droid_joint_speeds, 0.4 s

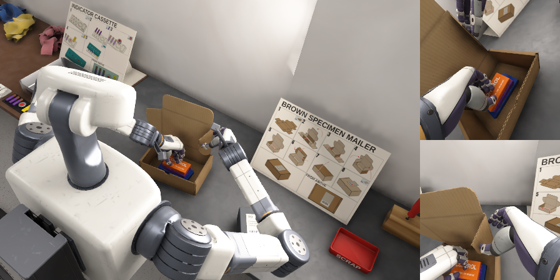R joints 48 32 -64 104 33 -45 88, 572 34 169, 2 74 -67, 100 -3 0, 58, tips 16 12 125, 21 84 125, 4 84 125, -12 85 122, -28 87 109. L joints 64 50 -95 118 29 -54 64, 481 132 63, 1 -1 -100, -92 39 -1, 13, tips 15 -34 123, 20 -61 125, 4 -63 125, -12 -65 122, -28 -67 109. Torso joints 767. Base. Camera -204 -427 1134, 59 35 -73, 57 -82 6

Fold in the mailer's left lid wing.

[0.02, 0.23, -0.04, 0.08, 0.30, 0.18, -0.24, 0.38, 0.000, -0.006, 0.000, 0.000, 0.000, 0.000, 0.000, 0.000, 0.000, 0.000, 0.000, 0.000, 0.000, 0.000, 0.000, 0.00, 0.01, 0.00, 0.00, 0.00, 0.01, 0.00, 0.80, 0.000, 0.000, 0.000, 0.000, 0.000, 0.000, 0.000, 0.000, 0.000, 0.000, 0.000, 0.000, 0.000, 0.000, 0.000, 0.000, 0.000, 0.000, 0.000]
